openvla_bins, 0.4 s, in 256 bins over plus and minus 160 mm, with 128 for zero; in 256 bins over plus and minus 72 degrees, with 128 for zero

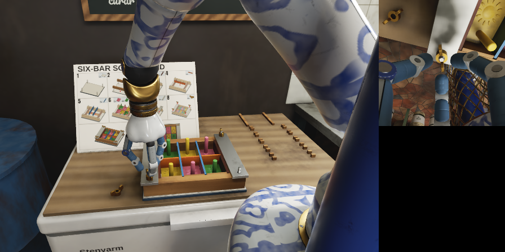R -100 101 616, -1 89 46, 99 6 -11, 24, tips 0 -21 146, 18 10 146, -17 9 145. Base. Camera 1336, 1 -89 -46

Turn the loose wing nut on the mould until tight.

129 128 129 129 53 89 47 128 128 128 128 128 128 126 129 129 128 128 128
